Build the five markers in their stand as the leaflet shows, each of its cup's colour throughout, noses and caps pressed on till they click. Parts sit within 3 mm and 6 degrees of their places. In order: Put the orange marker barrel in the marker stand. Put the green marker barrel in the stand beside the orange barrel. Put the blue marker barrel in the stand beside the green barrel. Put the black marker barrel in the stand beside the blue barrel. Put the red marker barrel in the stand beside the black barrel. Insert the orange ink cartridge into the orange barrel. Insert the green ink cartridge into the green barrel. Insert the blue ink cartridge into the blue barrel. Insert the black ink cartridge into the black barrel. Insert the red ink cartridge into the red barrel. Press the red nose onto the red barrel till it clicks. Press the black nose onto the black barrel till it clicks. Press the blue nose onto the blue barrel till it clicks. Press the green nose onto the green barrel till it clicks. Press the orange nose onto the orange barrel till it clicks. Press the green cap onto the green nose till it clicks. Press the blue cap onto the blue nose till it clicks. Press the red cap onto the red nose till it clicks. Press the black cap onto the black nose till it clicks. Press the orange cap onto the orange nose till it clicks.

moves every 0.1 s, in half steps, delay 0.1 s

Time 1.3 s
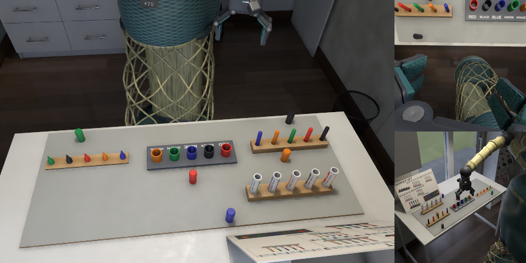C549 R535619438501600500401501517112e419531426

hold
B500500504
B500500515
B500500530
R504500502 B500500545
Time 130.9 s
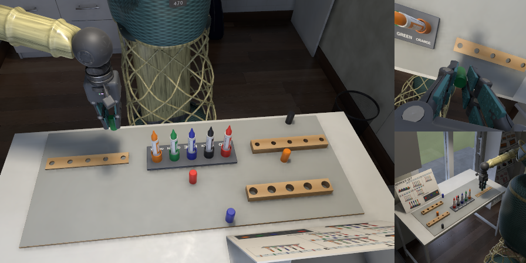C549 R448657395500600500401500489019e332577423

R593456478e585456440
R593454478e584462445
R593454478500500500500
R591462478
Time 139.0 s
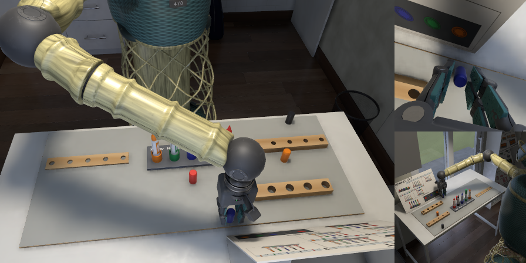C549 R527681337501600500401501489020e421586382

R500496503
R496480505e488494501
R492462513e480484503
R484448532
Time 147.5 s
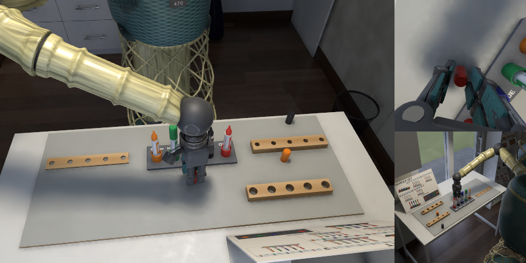C549 R503682366501600500472500596020e394574387

R500498500500498500500
R501488502500486500500
R501476502498474501500
R501466502498468501500
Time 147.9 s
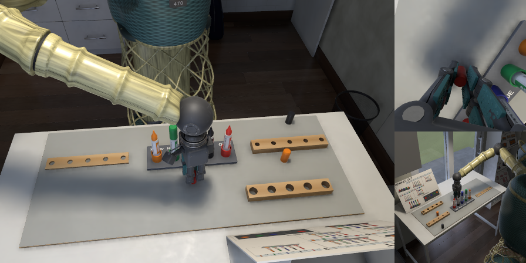C549 R503681366501600500468500595019e394574388

R502462503500466500500
R506454505500466500500
R509448508501468502500
R514444512501468502500
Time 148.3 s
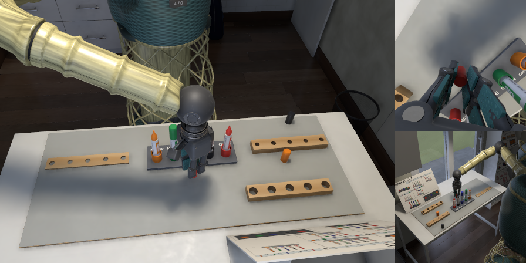C549 R503672367501600500445501584019e393570389

R517446517500466500500
R523446521500466500500e507484502
R525450524500468500500
R529456526500468500500
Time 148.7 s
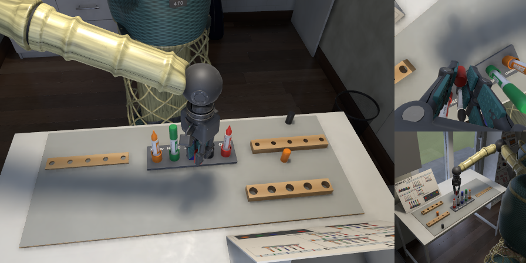C549 R507660370500600500426500567019e394565390

R533458531500466500500
R537462533501466502500
R537464533501468502500
R537466533500468500500
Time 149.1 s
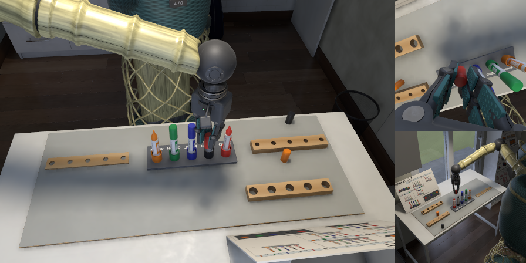C549 R514651377500600500411500546019e398561390

R538468534502468499500
R535470534502466499500
R533474531500466500500
R530482527500468500500
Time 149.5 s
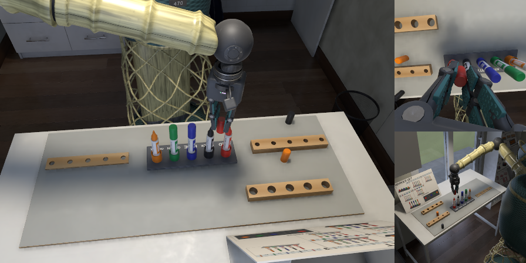C549 R521644384500600500403500523019e404558389

R524494522500468500500
R516506515500466500500
R512514509500470500500
R506510505502482499500
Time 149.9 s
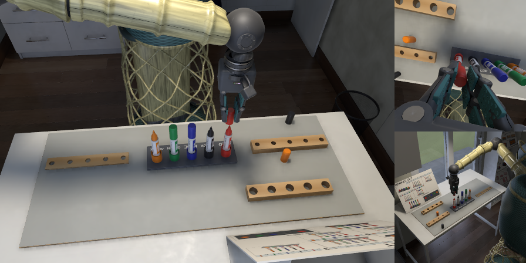C549 R527642389500600500400500497019e409558389

hold
hold
hold
hold
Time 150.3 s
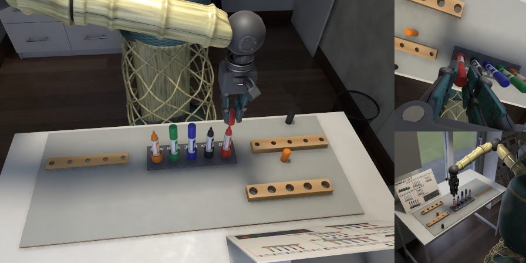C549 R527643389501600501401501489019e410559388

R500502500
R500502500
hold
hold
R501514502
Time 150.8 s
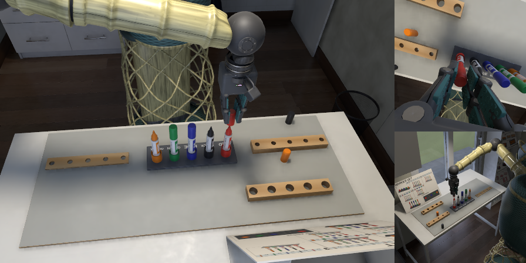C549 R527644389501600501401501489019e410559388

R501530502
R501536502
R500534500
R500530500
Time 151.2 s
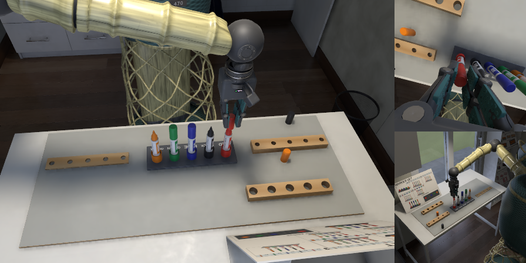C549 R528649389500600501401500489019e411562387

R501528502
R500528500e501520494
R500526500
R498520501
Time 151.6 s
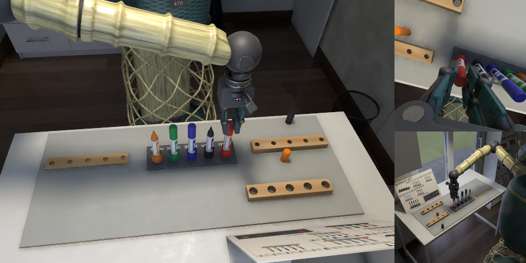C549 R528655389500600501401501489019e411565386

R498516501500500500500
R500500500
R500482500
R500478500
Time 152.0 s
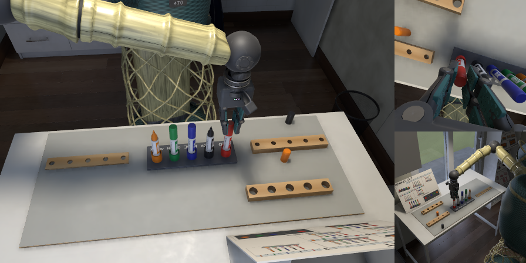C549 R528655389501600500401501489019e411565386

hold
hold
hold
hold
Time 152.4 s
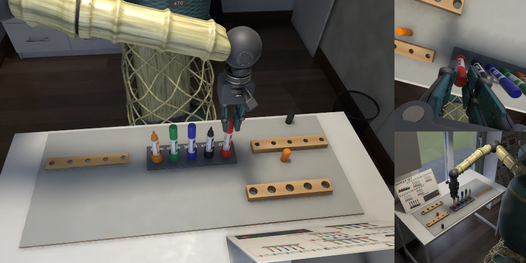C549 R527652389501600500401501489019e411564387

hold
R501508502
R500516500
R500516500
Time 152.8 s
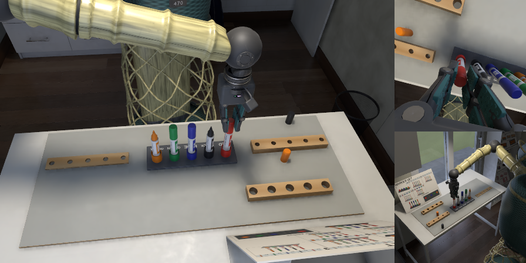C549 R528653389501600500401501489019e411564387

R500508500500500500524
hold
hold
R501500502
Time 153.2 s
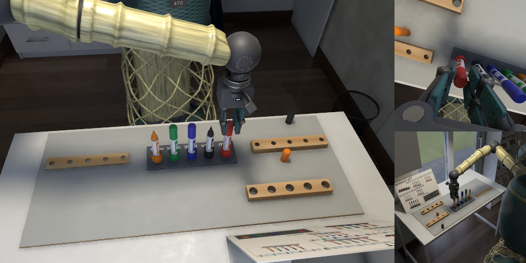C549 R527655389501600500401501489034e411565386

R501496502
R501474502
R504452502
R510442507
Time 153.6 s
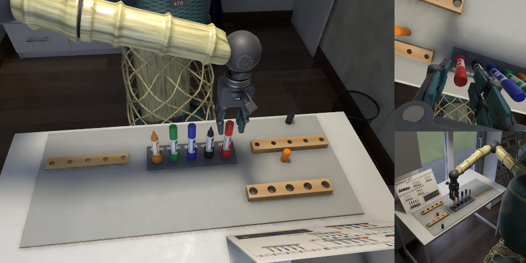C549 R528653389501600500401501489044e411564387

R521448515
R533464521
R543486528
R560514538
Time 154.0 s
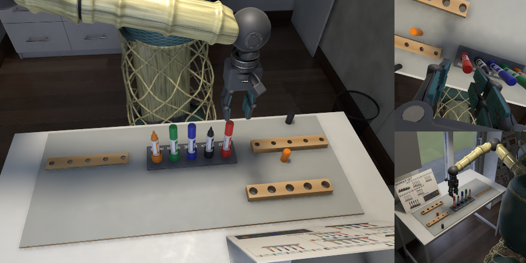C549 R532642392501600500401501489044e414558388

R574536547e584518493
R581550552e590524493
R581552552e592528497
R580552551
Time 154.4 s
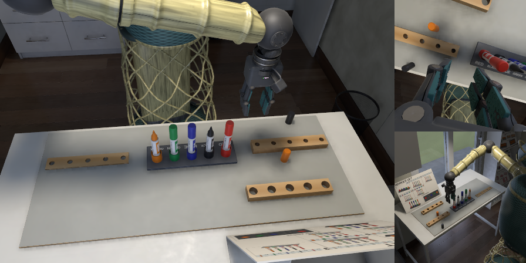C549 R547649402500600501401500489044e431560387

R580552551
R580552551
R581554552
R577552550
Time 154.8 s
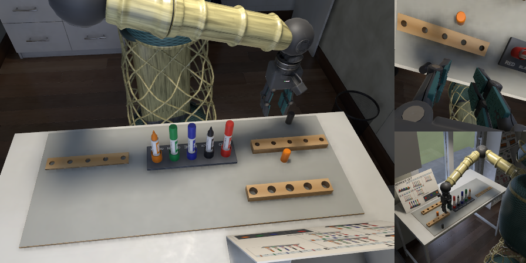C549 R564660413500600501401500489044e452567388

R573548545
R561540539
R547532530
R525516517
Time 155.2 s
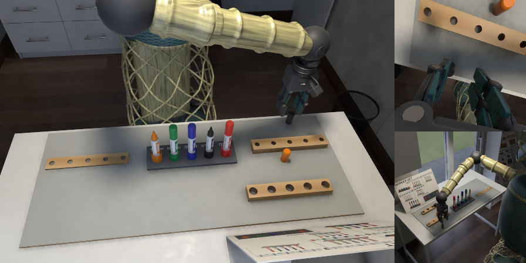C549 R580671423500600501401500489044e470574392

hold
hold
hold
R503530500
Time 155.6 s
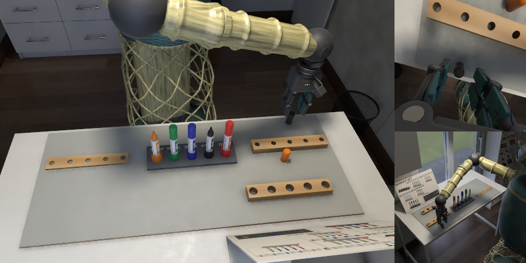C549 R583673425501600500401501489044e474575393

R504556502
R502546503
R501518502
hold
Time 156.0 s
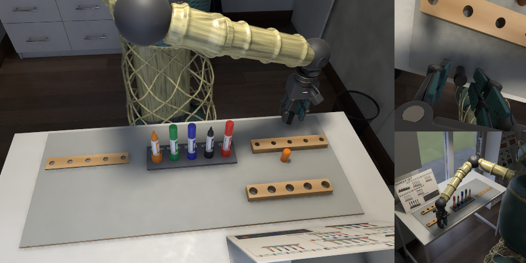C549 R584681426500600501401500489044e476580393

hold
R499500498500500500460
R500500500500500500460
R500500500500500500460
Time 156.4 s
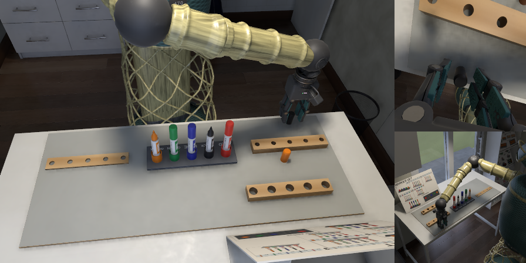C549 R584682426501600500401501489040e476580393

hold
R500496500
R496476498
R489454496
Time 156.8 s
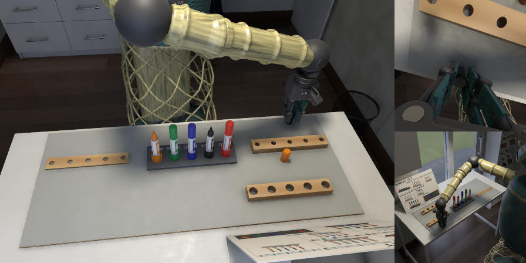C549 R584681426501600501401501489019e476580393

R472436486
R455430476
R437434465
R425444459
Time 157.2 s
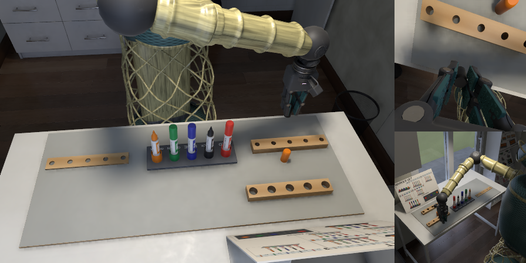C549 R578669423501600500401501489019e467572391

R418452456
R416454453
R414456454
R414456454
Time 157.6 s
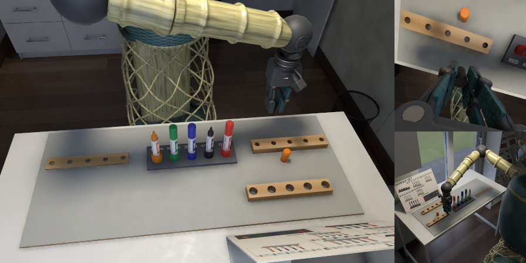C549 R561657413501600500401501489019e447564388

R414458454
R417456455
R417456455e404486504
R416456453e403490507
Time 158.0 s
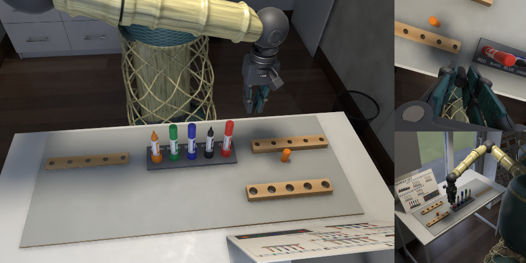C549 R542648403501600500401501489019e426559387

R413460453
R416466453
R430482462
R446502470
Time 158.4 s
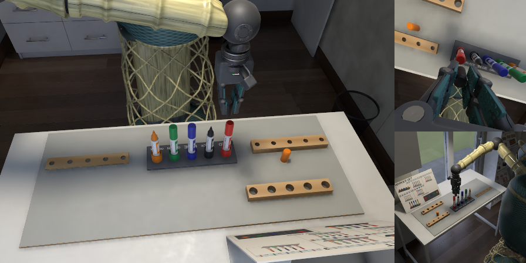C549 R523639393501600500401501489019e405557390

R467524482
R483534490
R494524495
hold
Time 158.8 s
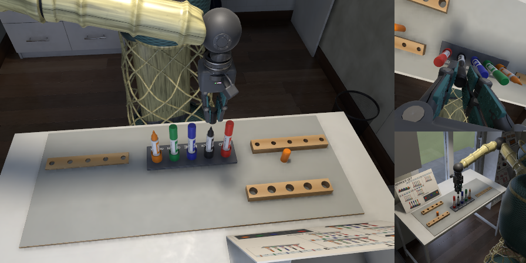C549 R515643388501600501401501489019e397559390

hold
hold
R501514502
R501528502
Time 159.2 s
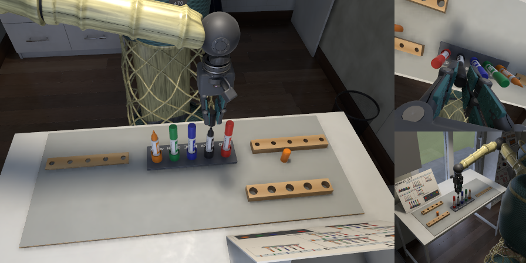C549 R514644388501600500401501489019e397560390

R501536502
R501536502
R500530500
R500526500
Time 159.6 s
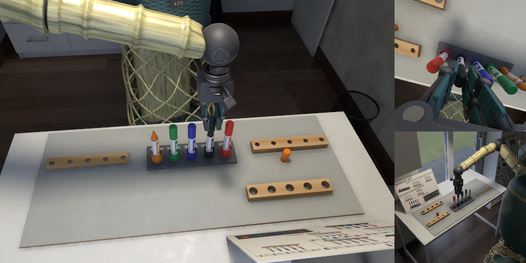C549 R515651388500600501401500489019e398563389

R500526500
R501526502
R498518501
R498514501
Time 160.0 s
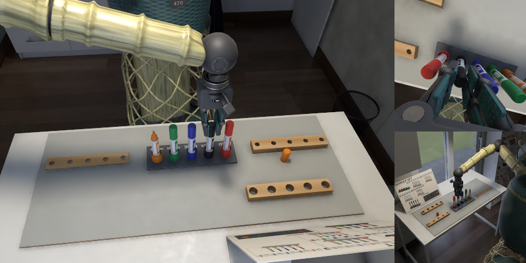C549 R515655388500600500401500489019e399565388

R500496500e497508500
R500480500
R500478500
R501486502
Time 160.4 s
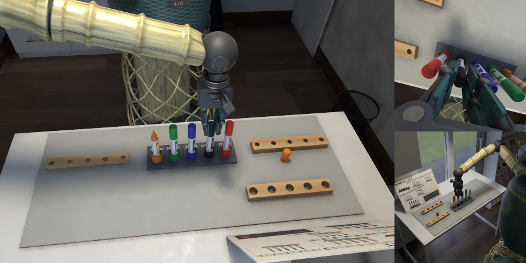C549 R515654388500600500401500489019e398565389

hold
hold
hold
R500498503
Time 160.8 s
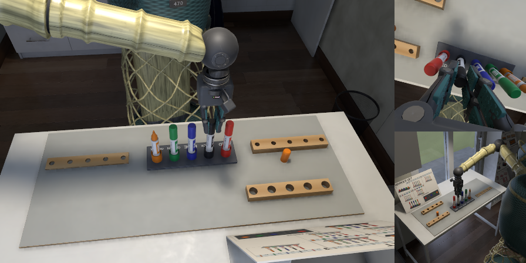C549 R515652388500600500401500489019e398564389

R500500503
R501508502
R500514500
R500514500
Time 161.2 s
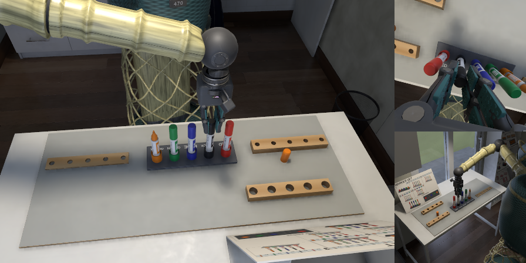C549 R515653388501600500401500489019e398564389

R501508502500500500524
R501504502
hold
hold
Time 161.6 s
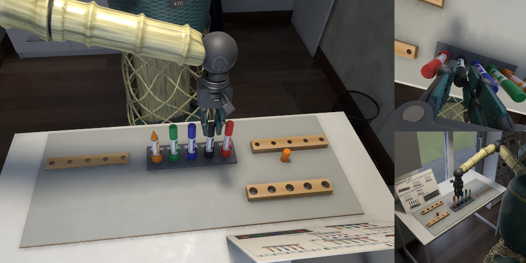C549 R515655388500600500401500489031e398565388

R500496500
R500476500
R504454499
R513442500
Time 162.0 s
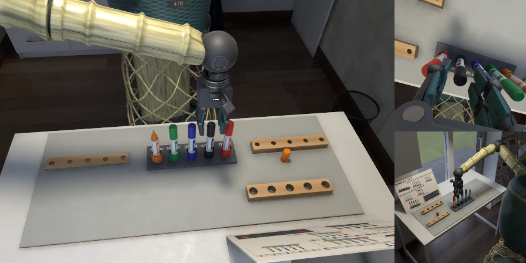C549 R515653388500600500401500489043e398564389

R526442501
R536460498
R549480499
R568502497
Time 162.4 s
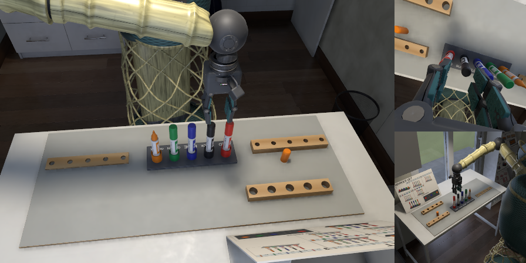C549 R519642388501600500401501489043e401559390

R585520497
R596534499
R598542498
R598544498e597534490
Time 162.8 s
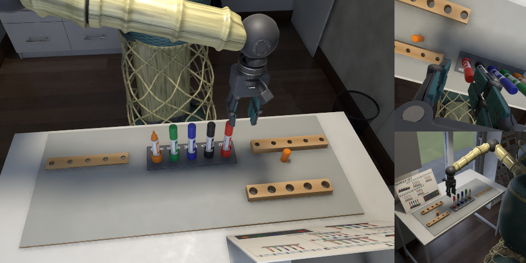C549 R537645387500600500401500489043e419560387

R596544496
R595546497
R590552498
R579562499
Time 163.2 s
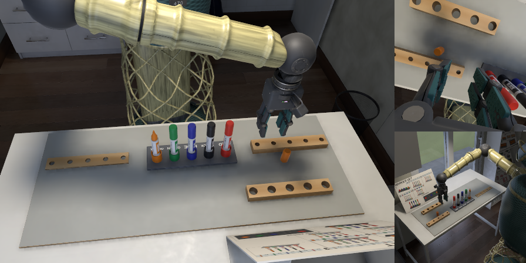C549 R558655387500600501401500489043e441567386

R562570496
R538566497
R517554500
R506532501
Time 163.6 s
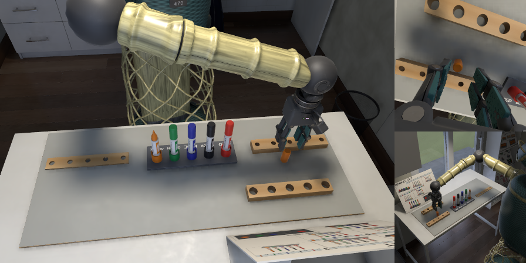C549 R572669386500600501401500489043e456576387

R500512500
hold
hold
R500530500
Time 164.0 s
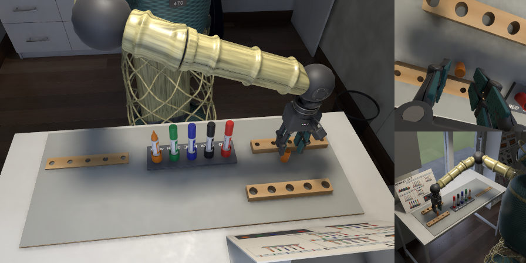C549 R572673386500600500401500489043e457579387

R501556502
R501546502
R500516500
R500502503
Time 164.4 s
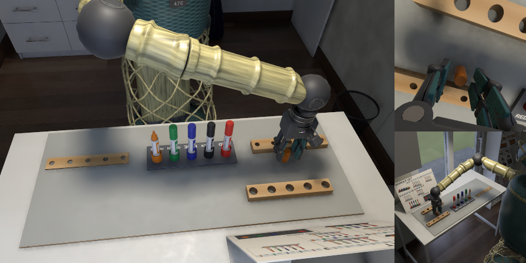C549 R573681386500600500401500489043e458583387

hold
R500502500500500500460
R500502500500500500460
R500500500500500500460
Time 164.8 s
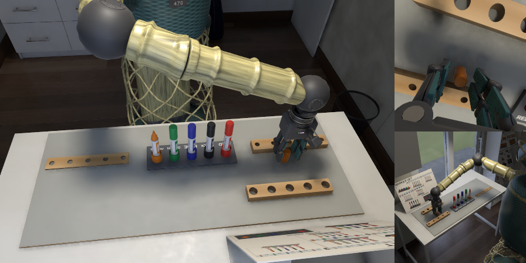C549 R572682386500600500401500489042e458584387

R500498500500500500475
R500496500
R500476500
R501452502
